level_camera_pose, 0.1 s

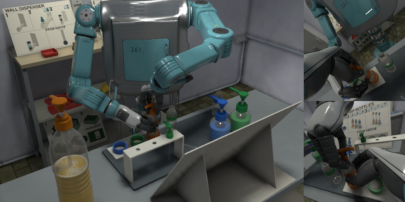R -15 625 974, 70 57 44, 50 4 -86, 30, tips 16 23 124, 23 69 125, 7 67 125. L -9 576 980, -1 100 1, 62 1 -79, 12, tips 25 -32 123, 23 -61 126, 5 -57 123. Base. Camera 707, -1 48 88, 100 2 0
R496656494570557544550504414030t500500500i500500500m500500500 L498644495499600501562501421012t500500500i500500500m500500500 B500500500

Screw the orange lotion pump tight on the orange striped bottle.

R496656494569557544551505414015t502528491i498486496m499487495 L498645495500600501561500421001t484473489i498516494m500509495
